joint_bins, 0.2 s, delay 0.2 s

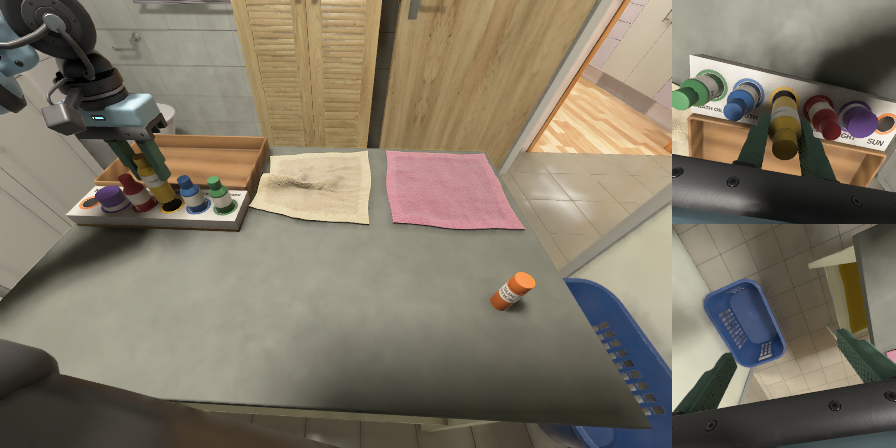R joints 28 113 22 95 114 -102 13, 420 -514 215, 0 0 -100, 0 100 0, 110. L joints 143 65 -97 99 -80 99 -137, 507 395 108, -1 -1 -100, -15 99 0, 30. Torso joints 298. Base. Head 11 49. Camera 224 15 375, 65 13 -75, 20 -98 0

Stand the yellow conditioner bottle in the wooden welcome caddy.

128 128 128 128 128 128 128 255 125 130 127 130 126 125 128 54 128 128 128 128 128 128
